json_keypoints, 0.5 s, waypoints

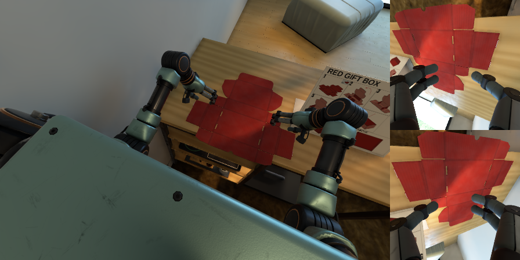R 563 -128 988, 20 38 -90, -15 92 36, 59, tips 0 -39 137, 12 37 139, -12 37 139. L 544 199 987, 24 -37 -90, 4 93 -37, 59, tips 0 39 137, 12 -38 138, -12 -38 138. Base. Head 26 63. Camera 107 35 1607, 41 19 -89, 44 -90 0
{"right": {"points": [539.3, -174.5, 1095.8, 569.2, -164.9, 973.4, 557.5, -91.9, 1002.0], "thumb": [0.0, -39.2, 137.3], "index": [11.5, 37.2, 138.6], "middle": [-11.5, 37.2, 138.6]}, "left": {"points": [514.6, 243.1, 1094.6, 545.4, 235.6, 972.4, 542.5, 162.3, 1001.7], "thumb": [0.0, 38.5, 137.3], "index": [11.5, -37.6, 138.4], "middle": [-11.5, -37.6, 138.4]}, "base": [0.0, 0.0, 0.000], "head": [0.451, 1.096]}

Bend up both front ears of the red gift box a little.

{"right": {"points": [540.2, -177.0, 1094.9, 570.0, -166.8, 972.4, 558.3, -93.7, 1001.5], "thumb": [0.0, -39.2, 137.2], "index": [11.5, 37.9, 138.6], "middle": [-11.5, 37.9, 138.6]}, "left": {"points": [515.6, 240.5, 1094.8, 546.2, 233.7, 972.4, 543.3, 159.8, 1001.5], "thumb": [0.0, 38.8, 137.6], "index": [11.5, -37.4, 138.4], "middle": [-11.5, -37.5, 138.4]}, "base": [1.1, -1.5, -0.001]}
